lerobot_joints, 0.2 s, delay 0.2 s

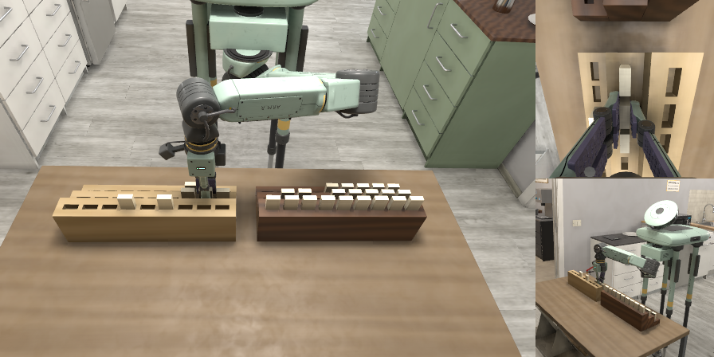R joints -51 111 70 119 62 96 17, 594 -94 97, 0 0 -100, 100 0 0, 11. Torso joints 570. Base. Camera 1135 -19 742, -67 8 -74, 4 100 7
{"j1.pos": -51.1, "j2.pos": 111.0, "j3.pos": 70.2, "j4.pos": 119.0, "j5.pos": 62.1, "j6.pos": 95.9, "j7.pos": 16.7, "grip.pos": 9, "t1.pos": 570.4, "forward.pos": 0.0, "left.pos": 0.0, "turn_left.pos": 0.0}

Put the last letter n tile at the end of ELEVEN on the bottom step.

{"j1.pos": -51.4, "j2.pos": 113.9, "j3.pos": 65.3, "j4.pos": 114.4, "j5.pos": 57.7, "j6.pos": 100.3, "j7.pos": 18.4, "grip.pos": 0, "t1.pos": 570.5, "forward.pos": -0.1, "left.pos": -0.1, "turn_left.pos": 0.0}
